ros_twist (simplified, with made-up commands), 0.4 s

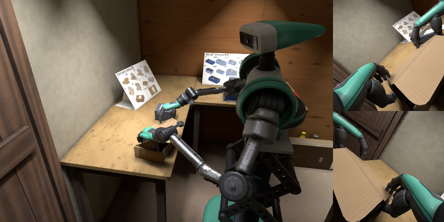R 502 -73 914, 25 23 -94, 87 38 32, 32, tips 15 22 124, 21 70 126, 4 68 125, -12 63 122, -28 65 109. L 511 143 914, 24 -25 -94, -83 45 -34, 46, tips 15 -18 124, 21 -78 125, 4 -78 126, -12 -77 122, -28 -79 109. Base. Camera 160 996 1572, 26 -85 -46, -96 -29 -1

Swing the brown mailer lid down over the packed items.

right_twist: {linear: {x: -0.005, y: -0.023, z: 0.049}, angular: {x: 0.00, y: 0.00, z: 0.00}}
right_gripper: {position: 0.044}
right_thumb: {thumb_x: 0.000, thumb_y: -0.023, thumb_z: -0.001}
right_index: {index_x: 0.000, index_y: 0.027, index_z: 0.003}
right_middle: {middle_x: 0.000, middle_y: 0.030, middle_z: 0.000}
right_ring: {ring_x: 0.000, ring_y: 0.036, ring_z: 0.002}
right_little: {little_x: 0.000, little_y: 0.027, little_z: 0.005}
left_twist: {linear: {x: -0.006, y: -0.009, z: 0.000}, angular: {x: -0.11, y: -0.14, z: -0.24}}
left_gripper: {position: 0.061}
left_thumb: {thumb_x: 0.000, thumb_y: 0.023, thumb_z: 0.000}
left_index: {index_x: 0.000, index_y: -0.016, index_z: 0.001}
left_middle: {middle_x: 0.000, middle_y: -0.017, middle_z: 0.000}
left_ring: {ring_x: 0.000, ring_y: -0.024, ring_z: 0.000}
left_little: {little_x: 0.003, little_y: -0.020, little_z: 0.003}
cmd_vel: {linear: {x: 0.000, y: 0.000}, angular: {z: 0.000}}
